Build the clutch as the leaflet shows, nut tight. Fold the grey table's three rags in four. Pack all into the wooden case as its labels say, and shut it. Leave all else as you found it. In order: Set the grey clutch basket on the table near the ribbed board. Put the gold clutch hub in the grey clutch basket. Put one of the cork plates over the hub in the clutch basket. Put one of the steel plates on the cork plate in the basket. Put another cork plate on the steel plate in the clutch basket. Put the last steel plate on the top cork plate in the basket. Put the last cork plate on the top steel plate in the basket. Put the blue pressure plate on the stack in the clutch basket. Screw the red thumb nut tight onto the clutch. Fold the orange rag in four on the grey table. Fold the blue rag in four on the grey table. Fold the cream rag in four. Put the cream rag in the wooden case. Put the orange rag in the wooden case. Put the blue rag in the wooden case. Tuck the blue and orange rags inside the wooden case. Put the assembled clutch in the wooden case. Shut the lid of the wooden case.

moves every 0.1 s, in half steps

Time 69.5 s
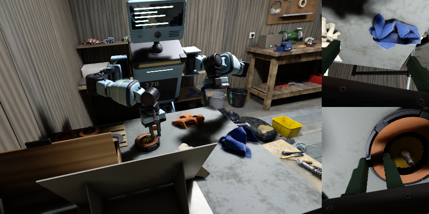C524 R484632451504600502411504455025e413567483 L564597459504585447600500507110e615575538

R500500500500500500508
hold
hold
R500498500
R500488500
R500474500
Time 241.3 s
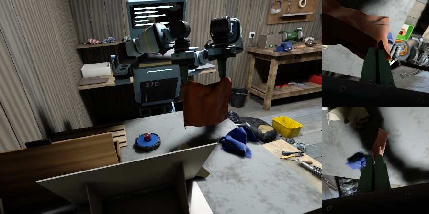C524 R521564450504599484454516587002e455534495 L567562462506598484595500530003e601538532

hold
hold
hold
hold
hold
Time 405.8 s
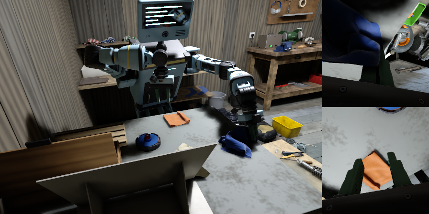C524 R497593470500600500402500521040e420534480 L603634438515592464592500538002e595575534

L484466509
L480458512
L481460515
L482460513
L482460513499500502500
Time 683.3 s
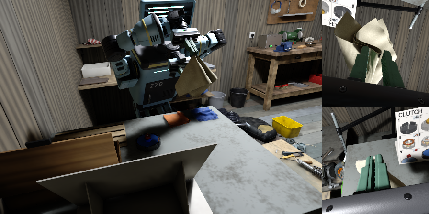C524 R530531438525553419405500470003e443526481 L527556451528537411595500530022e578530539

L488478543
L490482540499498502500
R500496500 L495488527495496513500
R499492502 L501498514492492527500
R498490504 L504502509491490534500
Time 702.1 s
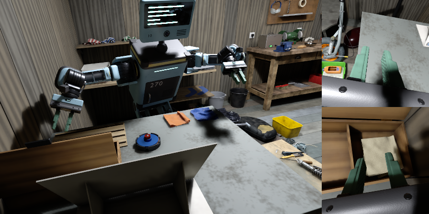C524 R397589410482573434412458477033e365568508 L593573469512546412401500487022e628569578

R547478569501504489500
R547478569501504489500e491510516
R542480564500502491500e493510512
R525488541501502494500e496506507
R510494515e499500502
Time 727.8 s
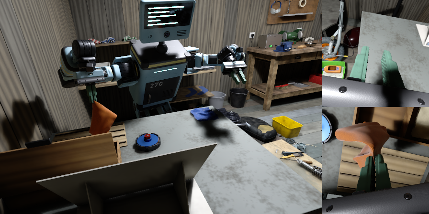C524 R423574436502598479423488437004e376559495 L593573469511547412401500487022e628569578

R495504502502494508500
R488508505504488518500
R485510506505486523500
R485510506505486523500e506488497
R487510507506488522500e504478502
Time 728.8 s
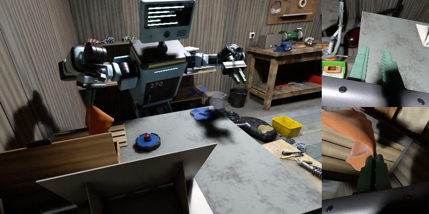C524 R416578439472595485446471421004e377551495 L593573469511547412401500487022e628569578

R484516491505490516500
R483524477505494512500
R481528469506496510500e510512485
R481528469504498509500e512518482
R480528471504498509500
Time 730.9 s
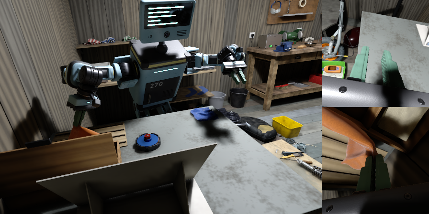C524 R405594423457589486458467416004e382555490 L593573469511547412401500487022e628570578

R484524471496498503500
R484522471495498502500
R483520473493496501500
R481518472494494499500
R480516471494494499500
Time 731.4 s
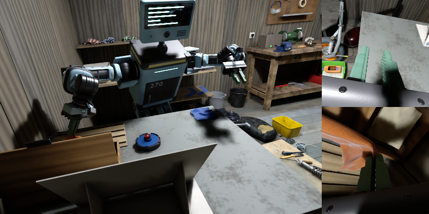C524 R400600415456588481461463416004e382557489 L593573469511547412401500487022e628570578

R480516471494496499500
R480514471494496499500
R481514472493496501500
R480514471493494501500
R481516469492494498500
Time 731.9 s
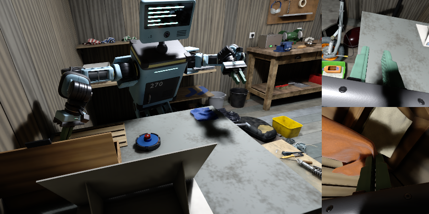C524 R394604407458587475464458417004e382559489 L593573469511547412401500487022e628570578

R480516471492496498500
R483514473493496501500
R489508483
hold
hold
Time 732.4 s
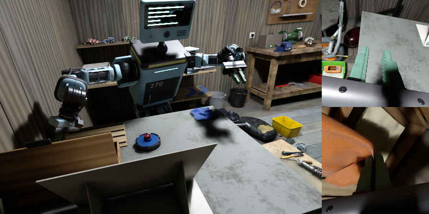C524 R391607402459586470466455418004e382560489 L593573469511547412401500487022e628570578

hold
R500500500
hold
hold
hold
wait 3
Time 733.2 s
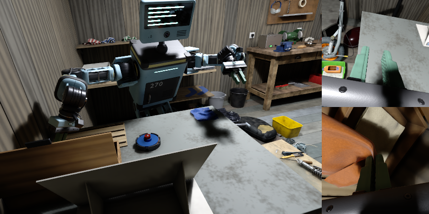C524 R391607402459586470466455418004e382560489 L593573469511547412401500487022e628570578

R495504493499494502500e499496502
R488506484499488506500e501498498
R485508481501486507500e503498499
R485510482501488507500
R485508482498488508500
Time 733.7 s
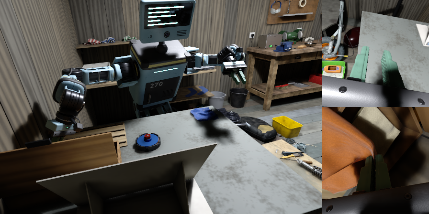C524 R387609398457584466476453415004e383560488 L593573469511547412401500487022e628570578

R487506482498486508500
R486508483498486508500
R485508482499488506500
R485508482499490506500
R487506482498492504500
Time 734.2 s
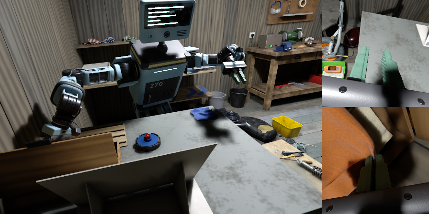C524 R383611393456581460488451414004e383561488 L593573469511547412401500487022e628569578

R487506482496494503500
R487506482496494503500
R487508482496494503500
R487508482496494503500
R486506483496494503500
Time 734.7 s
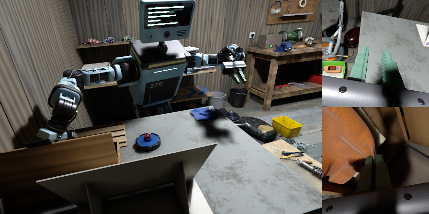C524 R380613388457579456494448415004e384562487 L593573469511547412401500487022e628569578

R488506484496494503500
R492504489
hold
hold
hold
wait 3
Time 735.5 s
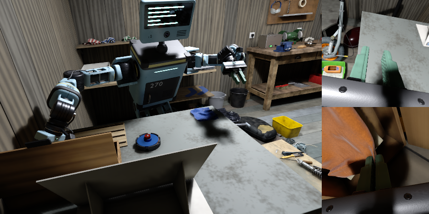C524 R379613386457578454496447415004e384562486 L593573469511547412401500487022e628569578

R495504493498498499500
R493510485499496497500
R492514482499496497500
R494512481497496496500
R493512483497498496500
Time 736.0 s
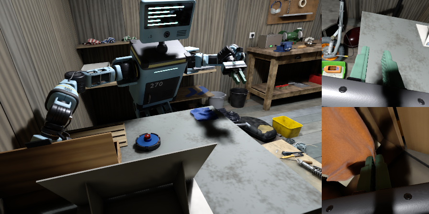C524 R377616382461578452497446416004e386563485 L593573469511547412401500487022e628569578

R493514483497498496500
R493514483499496497500
R493512483499496497500
R492514482498496495500
R492518482497496494500
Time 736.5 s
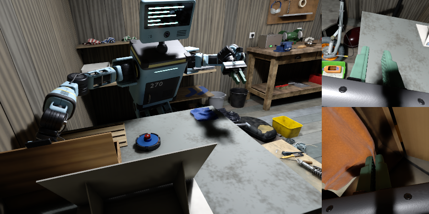C524 R375620378465579450496445416004e390566482 L593573469511547412401500487022e628569578

R492518482497496494500
R492518482497498494500
R492518482497498494500
R493518483496496495500
R495512488
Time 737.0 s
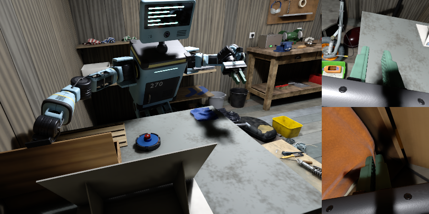C524 R373624374470579447495443418004e395570479 L593573469511547412401500487022e628569578

hold
hold
hold
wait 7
R500502500500500500514
R499502502
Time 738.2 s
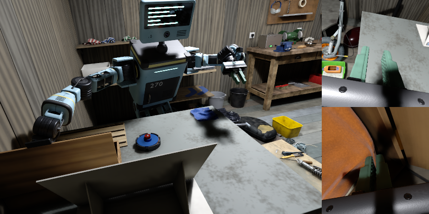C524 R372625373471579446496443418012e395570479 L593573469511547412401500487022e628569578

R499504502501502498500
R499504502
R502504501
hold
R500494500
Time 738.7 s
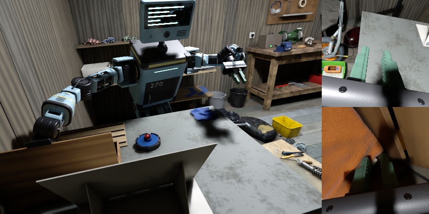C524 R373626373471579447494443418018e395571479 L593573469511547412401500487022e628569578

R498484499
R499478497
R501474498
R504466502500504496500
R503458504502510492500
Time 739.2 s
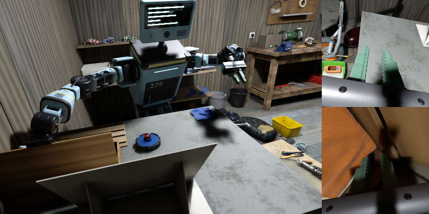C524 R373621373471580447494443418018e395568479 L593573469511547412401500487022e628569578

R502454505503512490500
R506452506503510490500
R503452506503510490500
R503456506503510490500
R503472504503508495500
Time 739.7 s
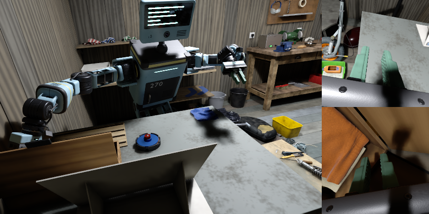C524 R373607375474584452480446418018e398563478 L593573469511547412401500487022e628569578

hold
hold
hold
R511488517498506492504
R524476536493512483500
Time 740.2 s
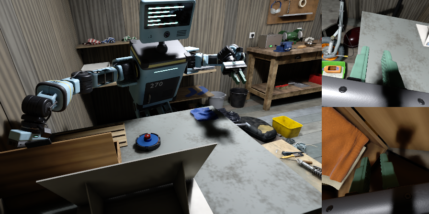C524 R374606375474584453477447418018e396562479 L593573469511547412401500487022e628570578

R527468547493514480500
R528470545494514478500e442486544
R532472542494514478500
R532472542494514478500
R529470543494514478500
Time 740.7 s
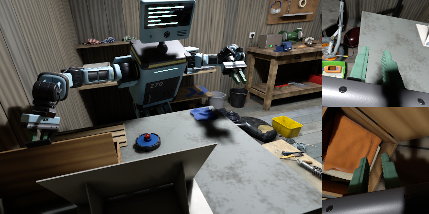C524 R383597388484585450455448427022e380559491 L593573469511547412401500487022e628570578

R529470543494514478511
R535474549491516479500
R539476553485518481500
R539478558485518482500
R539478558485520482500
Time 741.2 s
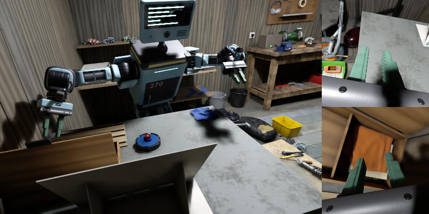C524 R392590401491581442436451441033e369564502 L593573469511547412401500487022e628570578

R540478556485520482500
R541478554485518482500
R540478556485518482500
R540478556485520482500
R539478558485520482500
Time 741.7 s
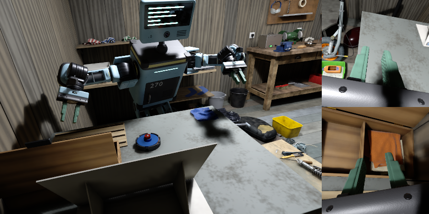C524 R403584416492572432419455462033e363570511 L593573469511547412401500487022e628570578

R537478552485518482500
R523486533
R508496511497504496500
hold
hold
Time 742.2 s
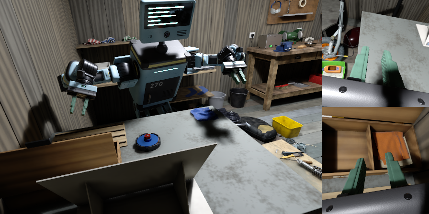C524 R408581424491568427413459473033e362572513 L593573469511547412401500487022e628570578

R530506523506506497507
R558512548512512495500
R571514557515514494500
R571514557515516493500
R571516557514516492500
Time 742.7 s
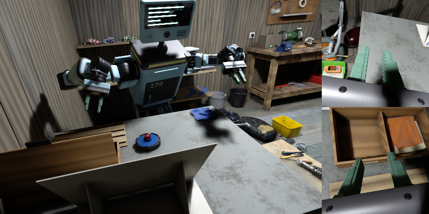C524 R422583435488575435408466478040e366567507 L593573469511547412401500487022e628570578

R569516558514516492500
R570514559515514493500
R571512557515514493500
R571514557515516493500
R571514557514516492500
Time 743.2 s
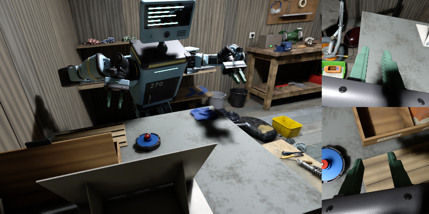C524 R441587450485583447404475488040e376559494 L593573469511547412401500487022e628570578

R571514557514516492500e553464456
R570514559516516491500e561460460
R570512559516516491500
R573514558514514492500
R573514558514514492500
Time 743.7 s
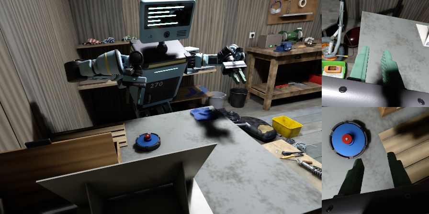C524 R461591466485590460401483500040e393550483 L593573469511547412401500487022e628570578

R571512557514516492500
R571512557514516492500e574476472
R571514557514514492500e574478477
R571520554514514492500e573486478
R569526549511514492500e577494480
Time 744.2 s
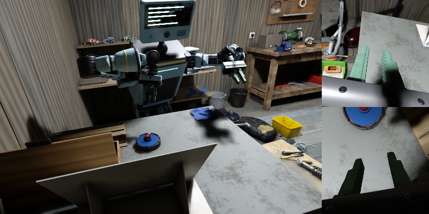C524 R478594479487595472401489511040e413544475 L593573469511547412401500487022e628569578

R568528546508512493500e577494485
R567528548507512495500 L500500500
R567528548506512494500
R568528546507512492500
R568526546508512493500
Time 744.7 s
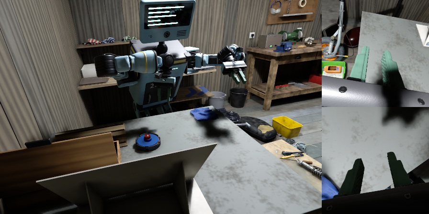C524 R499602494489598481403494523040e435544472 L593573469511547412401500487022e628570578

R568526546508512493500
R568528546507512492500
R568528546507512492500
R568528546507512495500e574512511
R570528547507512495500e575512516
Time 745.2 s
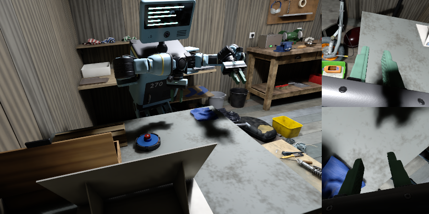C524 R517609506493599488406497534040e455547473 L593573469511547412401500487022e628569578

R570528547507512492500e568514517
R567526548507512492500
R567524548508512493500
R563526543507512495500
R540516527
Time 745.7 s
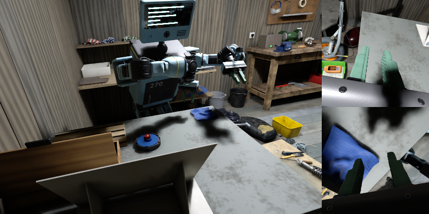C524 R535617518497600495411499545040e474552479 L593573469511547412401500487022e628569578

hold
R502500501501500498500
hold
R500502500501502498500
R503518506500508496500
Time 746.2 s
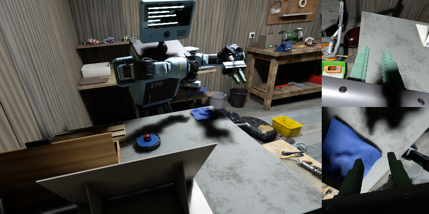C524 R537618520498600496411500546040e475553479 L593573469511547412401500487022e628569578

R508534511501514494500
R510540515501516494500
R510542515501518494500
R509542516501518494500e513508505
R510540515501516494500e519464519
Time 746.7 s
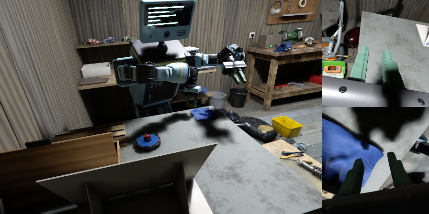C524 R540628523503600497419504559040e478558480 L593573469511547412401500487022e628569578

R507536508e520442527
R502530501501504498500e515456522
R498528499e513470518
R500526500e515472519
R500518500
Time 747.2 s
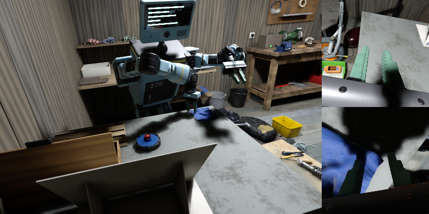C524 R541636524505600497422505563040e483547486 L593573469511547412401500487022e628569578

hold
hold
hold
hold
R500502500
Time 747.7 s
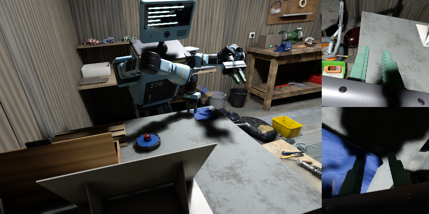C524 R541637524505600497422505563040e483546486 L593573469511547412401500487022e628569578

R500504500
R500504500
R500506500
R500506500500500500493
hold
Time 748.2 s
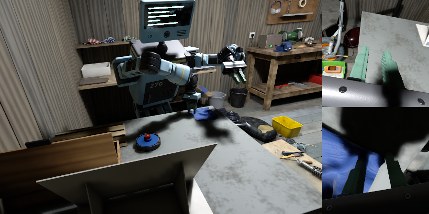C524 R541638524505600497422506563033e483547486 L593573469511547412401500487022e628569578

hold
hold
R498504499500500500494
hold
R497506501501500503497
hold
